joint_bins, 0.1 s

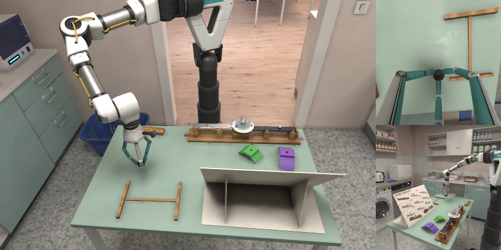R joints 86 81 -115 93 -94 61 -105, 406 -484 81, 0 -1 -100, 48 -88 1, 23, tips 0 -17 198, 17 10 198, -15 10 198. Torso joints 500. Base. Camera 1171 -495 877, -74 22 -64, 34 94 -7

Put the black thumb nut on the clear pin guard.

131 124 127 138 126 131 120 13 128 128 128 128 128 128 128 128 128 128 128 128 128
